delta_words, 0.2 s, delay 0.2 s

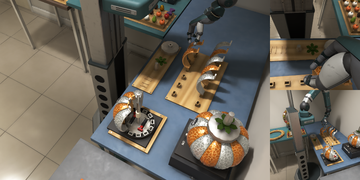R 267 741 848, -17 85 -50, -49 37 79, 7, tips 15 31 124, 15 62 125, 6 44 74. Base. Camera 978, 0 79 61, 100 0 0

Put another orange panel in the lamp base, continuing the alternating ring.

R right 52 down 27 away 34 tipaway 11 ccw 28 tipleft 2 close 1t499500500i500499500m500500499
